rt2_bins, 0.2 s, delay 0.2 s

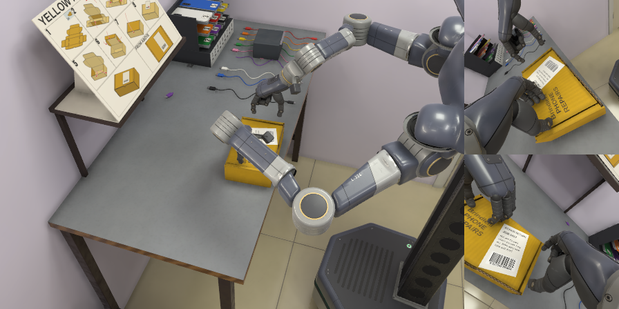R 541 23 115, 0 0 -100, 97 24 0, 45, tips 15 6 125, 15 89 126, 6 44 75, -10 41 66, -22 39 59. L 547 199 84, 1 0 -100, -19 98 0, 40, tips 15 -19 124, 21 -74 125, 4 -74 125, -12 -75 121, -27 -77 109. Base. Camera 184 1000 1005, 31 -62 -73, -90 -43 -2

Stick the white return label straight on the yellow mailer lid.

0 128 128 128 128 128 128 64 128 126 127 128 130 128 128 128 128 128 128 128 128 128 128 128 128 128 128 128 128 147 128 128 128 128 128 128 128 128 128 128 128 128 128 128 128 128 128 128
